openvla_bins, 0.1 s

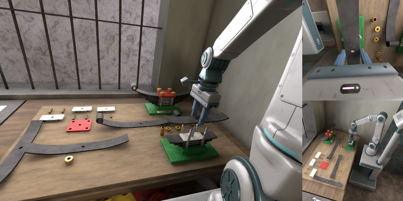R 182 67 562, -11 89 44, -26 -45 85, 45. Base. Camera 462, 11 -89 -44

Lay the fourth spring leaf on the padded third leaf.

128 129 128 128 128 128 76 128 128 128
